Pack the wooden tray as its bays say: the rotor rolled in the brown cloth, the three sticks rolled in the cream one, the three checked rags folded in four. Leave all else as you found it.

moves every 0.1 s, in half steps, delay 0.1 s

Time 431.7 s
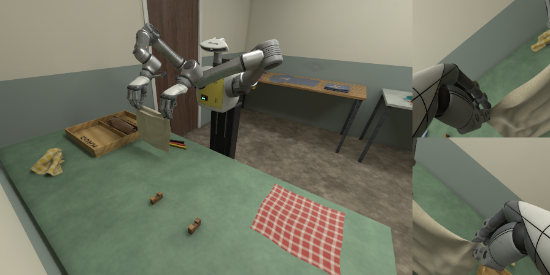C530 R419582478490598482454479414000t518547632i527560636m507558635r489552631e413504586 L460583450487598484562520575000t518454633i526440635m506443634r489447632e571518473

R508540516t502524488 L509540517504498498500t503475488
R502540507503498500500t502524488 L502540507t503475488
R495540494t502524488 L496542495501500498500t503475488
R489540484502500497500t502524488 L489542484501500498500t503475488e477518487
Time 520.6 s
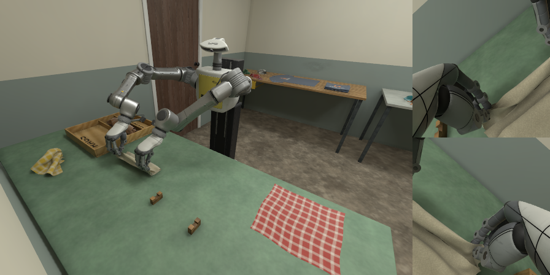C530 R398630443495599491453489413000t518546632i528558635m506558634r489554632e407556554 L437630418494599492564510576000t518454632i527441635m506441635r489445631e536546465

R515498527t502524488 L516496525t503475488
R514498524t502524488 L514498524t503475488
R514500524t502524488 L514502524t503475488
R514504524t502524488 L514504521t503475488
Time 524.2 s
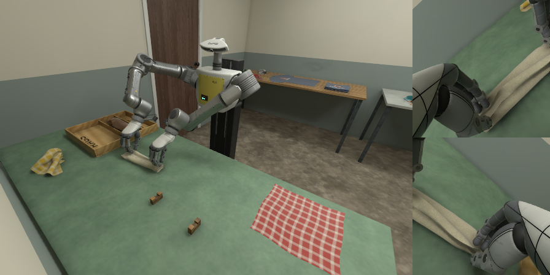C530 R408636459495599491453490412013t516536635i525565636m506565636r489566631e405544560 L447636435494599492564510576014t516465634i525435635m507435635r488434631e547547462

L502498504
hold
hold
R502482497501496498500t500501500m500499500r500499500 L494480501503502500500i500499500r500501500
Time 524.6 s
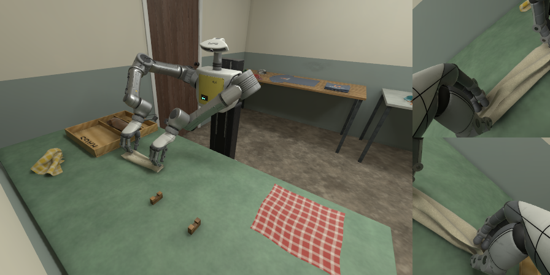C530 R408636459495599491453490412017t516534634i525567635m506567635r489568631e405544560 L448636435494599492564510576017t516466634i525433635m507433635r488432631e547547462

R502468491504490498500i500499500 L488466499505506496500t500496499i500502500m500501500r500505500e481472511
R503472487505486496500t500504499i500498500r500499500 L482470497504512495500t500500501i500501500r500501500e475470513
R502486481504484498500t501508498i500496499m500499499r500498500 L480486497504514495500t500498500r500502500
R501496476504482498500t500501500i501500500m501500500 L475496493502516497500t501490497i499505498m500503499r500503500
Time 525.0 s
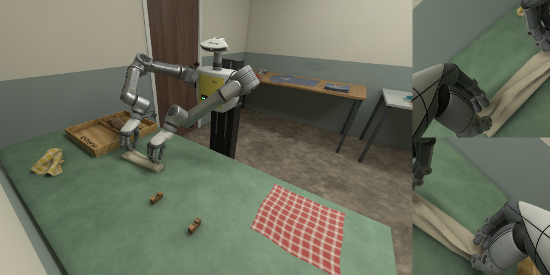C530 R409631457497600494458493409015t516535634i525566635m506567635r489567631e404544560 L446632434495600495568507573014t516464634i525434635m507434635r488435631e545542463

R503498470501482498500t500503500i500498500m500499500 L469498491501518498500t500498500i500502500m500502500r500501500
R505500464501482498500t499497501i500500501m500500501r500499500 L463498489501520498500t500498500m499500500
R505498461501482498500t500499500 L462496491502518497500t499505502i500497501m500499501
R503498477501488498500t500498500m500498500 L474496495501510498500t500501500i500499500
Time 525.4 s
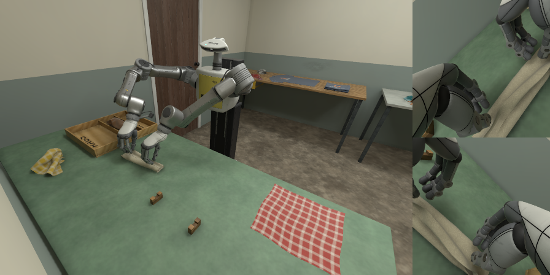C530 R409631450498600496470496405010t517539634i525564635m506566635r489565631e403553558 L439632432497600498577504564009t517461634i525436635m506435635r488436631e539541465

Lt500492498i499505499m500503500
Lt500501500i500502500m500501500
hold
hold
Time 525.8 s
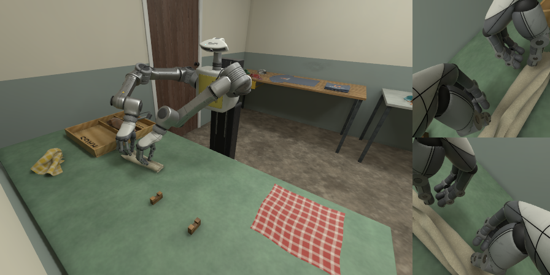C530 R409631447499600497476497403011t516537634i525564636m506564635r489565631e404557556 L435631431498600498580503560005t517458633i524438635m506437635r488436631e535541466

hold
R499500502
hold
hold
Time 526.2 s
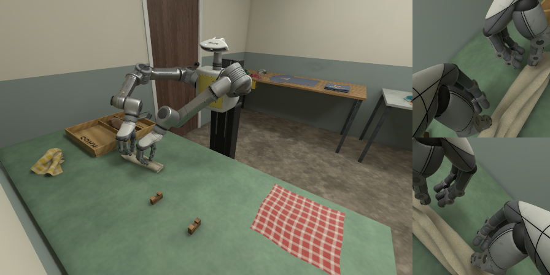C530 R409631447499600497475497403011t516537634i525564636m506564635r489565631e404557556 L435631431498600498580503561011t516463634i525437635m506436635r488436631e535541466

hold
R503504502503498500500 L504504505502500497500
R505510504506496499500 L505510509504498495500
R505514506508496499500 L504512511505496494500
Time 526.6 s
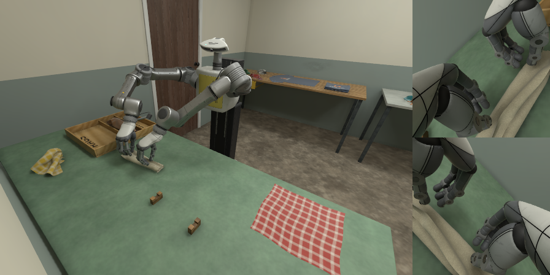C530 R410632447499600499476498403011t516537634i525564636m506564635r489565631e404558556 L436632432499600500580501561011t516463634i525437635m506436635r488436631e535541467

R507512508510498497500 L506512512505496494500
R507510510507498498500 L507508513505498494500
R509508512507498498500 L508508516503498492500e477496510
R509504515506498499500 L508504516502498494500
